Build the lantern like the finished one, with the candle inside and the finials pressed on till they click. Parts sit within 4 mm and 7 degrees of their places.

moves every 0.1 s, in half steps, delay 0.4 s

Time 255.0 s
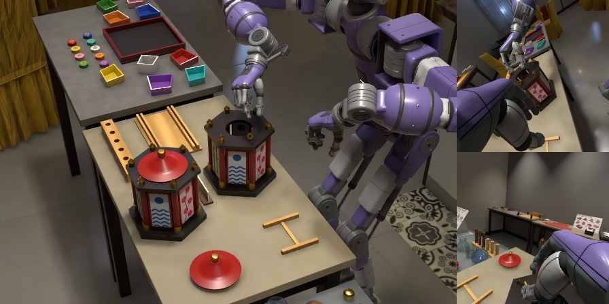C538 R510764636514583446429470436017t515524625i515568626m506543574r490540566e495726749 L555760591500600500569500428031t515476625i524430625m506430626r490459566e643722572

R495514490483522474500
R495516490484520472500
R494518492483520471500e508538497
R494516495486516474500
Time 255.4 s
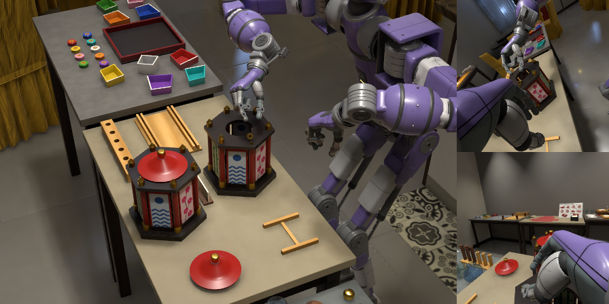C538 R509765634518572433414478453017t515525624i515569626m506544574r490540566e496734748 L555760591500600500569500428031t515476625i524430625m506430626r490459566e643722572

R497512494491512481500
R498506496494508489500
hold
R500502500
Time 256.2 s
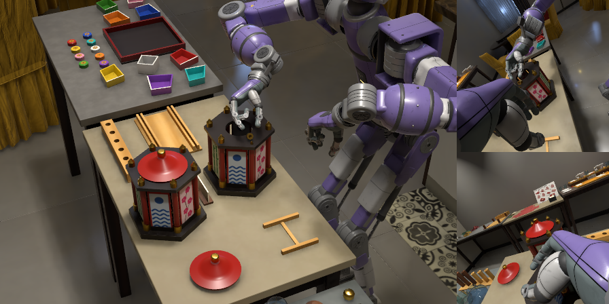C538 R508769630520553418403500476017t515525624i515569626m506544574r490540566e499747747 L555760591500600500569500428031t515476625i524430625m506430626r490459566e643722572

R500540497
R500542500
R500530500
R500514500
hold
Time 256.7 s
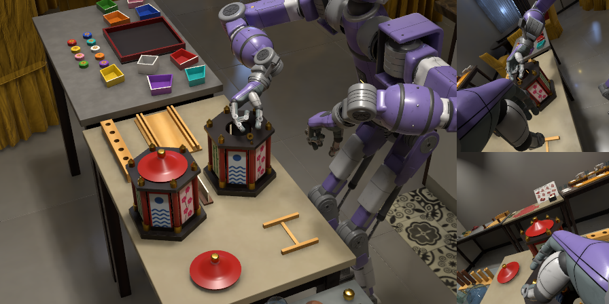C538 R508773630521554418403500475017t515525624i515569626m506544574r490540566e500750747 L555760591500600500569500428031t515476625i524430625m506430626r490459566e643722572

hold
hold
hold
hold
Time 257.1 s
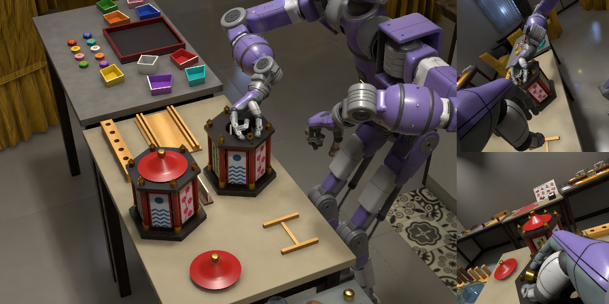C538 R508778630521553418403500475016t515525624i515569626m506544574r490540566e501753747 L555760591500600500569500428031t515476625i524430625m506430626r490459566e643722572

Rt499500500
Rt500505500i500494500
hold
Rt500505500i500494500
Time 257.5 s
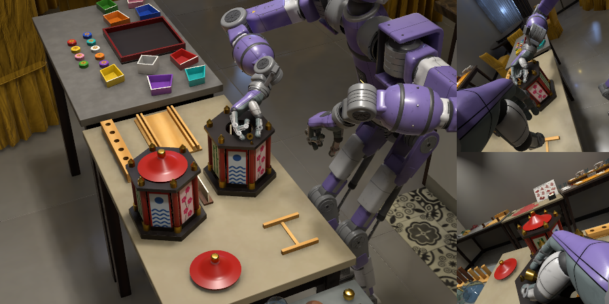C538 R508778630521553418403500475016t515525624i515569626m506544574r490540566e501753747 L555760591500600500569500428031t515476625i524430625m506430626r490459566e643722572

Rt499504500i500494500
Rt499504500i500494500
Rt500504500i501493500
Rt500502500i501496499
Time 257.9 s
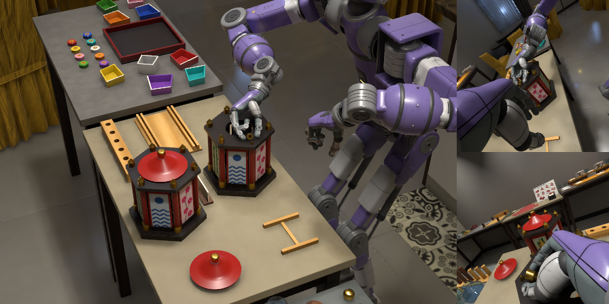C538 R508778630521554418403500475010t516529624i515564626m506544574r490540566e501753747 L555760591500600500569500428031t515476625i524430625m506430626r490459566e643722572

Rt500506498i501492497m500500498r500500499
Ri501493497m500500497r500500497
Rt500505498i501496498m500500497
R500498500m500500497r500500497
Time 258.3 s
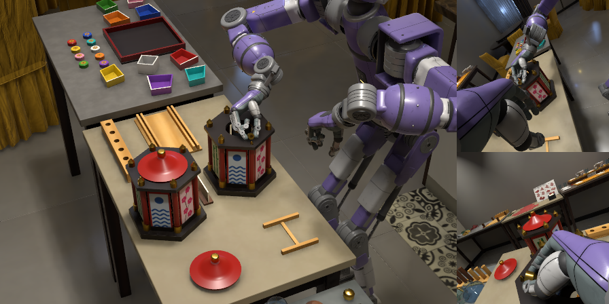C538 R508778630521553418403500475006t515531625i516560627m506544574r490540566e501753747 L555760591500600500569500428031t515476625i524430625m506430626r490459566e643722572

R500494500m500500497r500501498
R500490500i500496499r500501498
R500488500e493486499
R500488500
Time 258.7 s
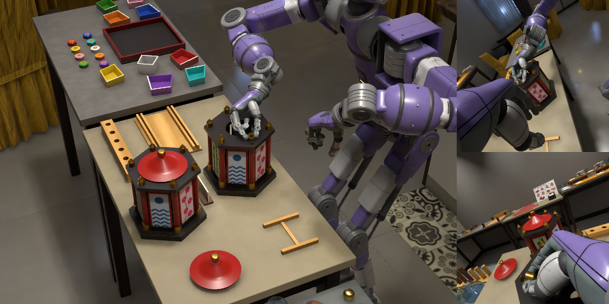C538 R508778630521554418403500475005t515531624i516559625m506544571r490540563e501753747 L555760591500600500569500428031t515476625i524430625m506430626r490459566e643722572

R500488500
R500488500
R500486500
R500482500
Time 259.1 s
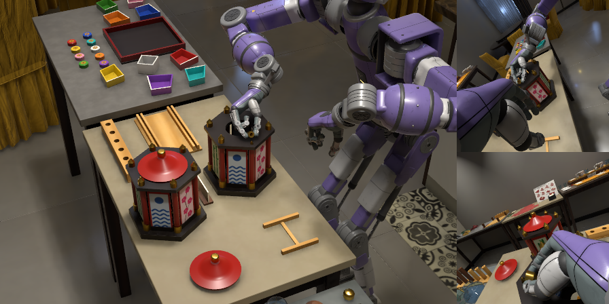C538 R508776630520553418403499475005t515531624i516560626m506544569r490541561e500752747 L555760591500600500569500428031t515476625i524430625m506430626r490459566e643722572

R500478500
R500474500
R500474500
R500476500
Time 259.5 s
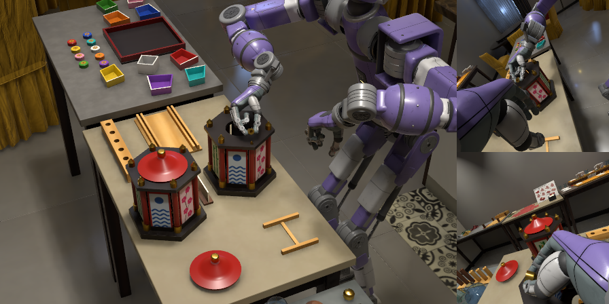C538 R508773630521554418403500475005t515531624i516560626m506544569r490541561e499749747 L555760591500600500569500428031t515476625i524430625m506430626r490459566e643722572

R500474500e493478499
R500472500
R500474500
R500476500
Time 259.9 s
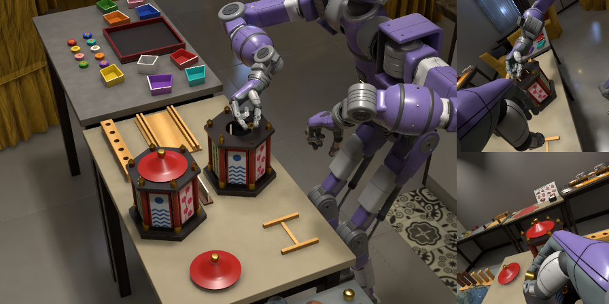C538 R508768630521554418403500475005t515531624i516560626m506544569r490541561e498747746 L555760591500600500569500428031t515476625i524430625m506430626r490459566e643722572

R500476500
R500480500
hold
hold
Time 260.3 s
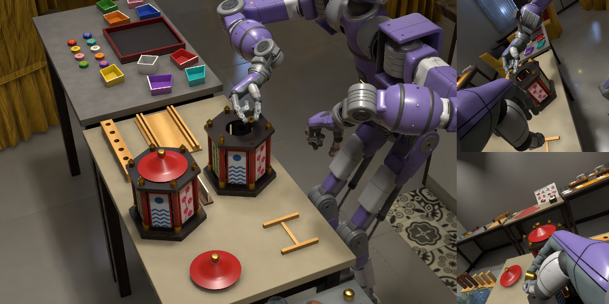C538 R508762630520553418403500476005t515531624i516560626m506544569r490541561e497743746 L555760591500600500569500428031t515476625i524430625m506430626r490459566e643722572

hold
R501500499503498506500
R501498499505498512500
R501498496509498519500
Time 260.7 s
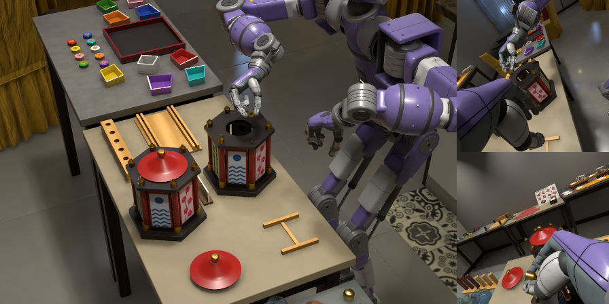C538 R508759630520554418403500476005t515531624i516560626m506544569r490541561e497741745 L555760591500600500569500428031t515476625i524430625m506430626r490459566e643722572

R504498496513498525500e492478476
R504498496516498530500
R504496496517496532500
R504498493517496532500
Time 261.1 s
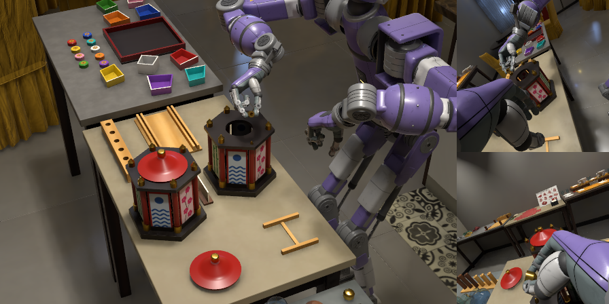C538 R508759630518557420403494474005t515531624i516560626m506544569r490541561e496740744 L555760591500600500569500428031t515476625i524430625m506430626r490459566e643722572

R503498494517496532500
R504498496519494533500e494472471
R504498496520494532500
R505498494520494532500t502504499
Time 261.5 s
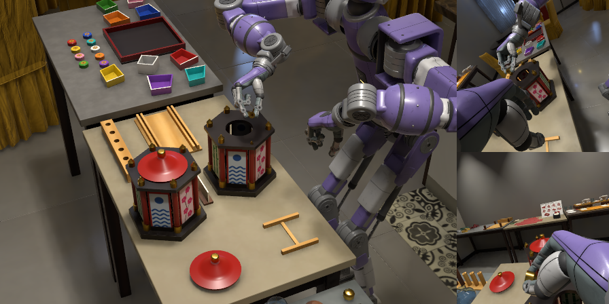C538 R508759629506568427407477471005t515531624i516559626m506544569r490541561e494735738 L555760591500600500569500428031t515476625i524430625m506430626r490459566e643722572

R504498493520494532500
R504500493521494530500e500468465
R505500494523494529500e500464467
R505502494523492529500e503468467
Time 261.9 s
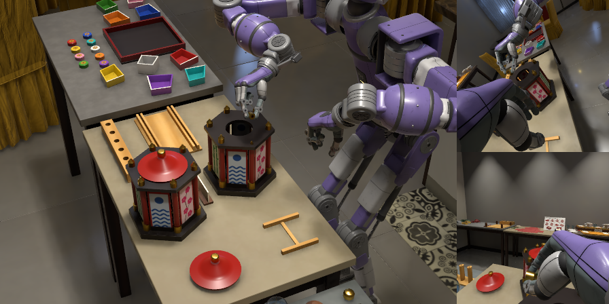C538 R508759628493576436415462464005t515531624i516559626m506544569r490541561e494731733 L555760591500600500569500428031t515476625i524430625m506430626r490459566e643722572

R505504494523492529500e504472466
R503506494523492529500t499504499e504474469
R503506494524492530500
R505508494524494527500
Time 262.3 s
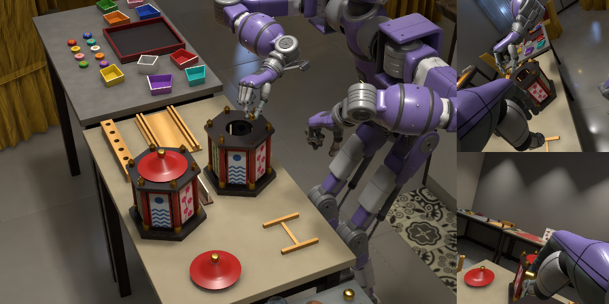C538 R509759627476583449428449452005t517531624i516559626m506544569r490541561e494723724 L555760591500600500569500428031t515476625i524430625m506430626r490459566e643722572

R505510494525494526500e508474464
R504510493525494526500e511470461
R503512494525494526500e512472463
R505514494528492525500
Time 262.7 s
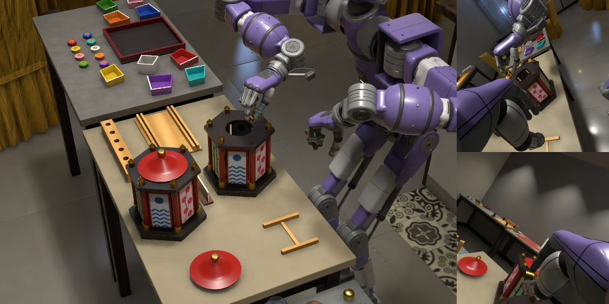C538 R509760627462583460442445440005t516531624i516559626m506544569r490541561e494719719 L555760591500600500569500428031t515476625i524430625m506430626r490459566e643722572

R505512494528492525500
R504514493527494524500
R504514493527494524500
R503516494530494524500e522478458
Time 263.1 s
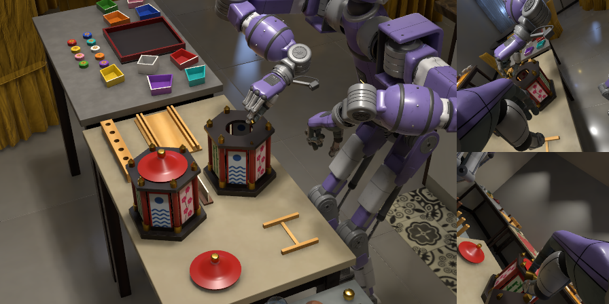C538 R509762626448581473455447428005t516531624i516559626m506544569r490541561e497714711 L555760591500600500569500428031t515476625i524430625m506430626r490459566e643722572

R505516494528496523500e522478458
R505518494529496521500e522488458
R504520496531496523500e523490459
R503518494531496523500e519504464
